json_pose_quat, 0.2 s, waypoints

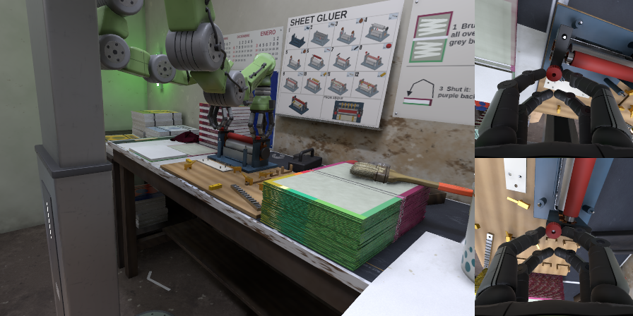R 522 1 1003, 1 -5 -100, 98 20 0, 23, tips 19 -19 147, 18 20 147, -18 8 143, -18 -8 143. L 499 239 1003, -5 -1 -100, 26 -97 0, 23, tips 18 20 147, 18 -20 147, -18 -8 143, -18 8 143. Base. Camera -251 -766 1185, 63 74 -25, 77 -64 5
{"right": {"position": [0.522, 0.001, 1.003], "rotation": [0.019, 0.632, 0.775, -0.014], "gripper": 0.023, "thumb": [0.019, -0.019, 0.147], "index": [0.018, 0.020, 0.147], "middle": [-0.018, 0.008, 0.143], "ring": [-0.018, -0.008, 0.143]}, "left": {"position": [0.499, 0.239, 1.003], "rotation": [0.004, 0.991, 0.131, -0.024], "gripper": 0.023, "thumb": [0.018, 0.020, 0.147], "index": [0.018, -0.020, 0.147], "middle": [-0.018, -0.008, 0.143], "ring": [-0.018, 0.008, 0.143]}, "base": [0.000, 0.000, 0.000]}

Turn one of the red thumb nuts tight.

{"right": {"position": [0.530, 0.006, 1.005], "rotation": [0.023, 0.426, 0.904, -0.010], "gripper": 0.029, "thumb": [0.019, -0.023, 0.147], "index": [0.018, 0.024, 0.147], "middle": [-0.018, 0.016, 0.144], "ring": [-0.018, -0.015, 0.144]}, "left": {"position": [0.504, 0.231, 1.004], "rotation": [0.010, 0.925, 0.379, -0.022], "gripper": 0.027, "thumb": [0.018, 0.023, 0.147], "index": [0.018, -0.022, 0.147], "middle": [-0.018, -0.012, 0.143], "ring": [-0.018, 0.012, 0.143]}}
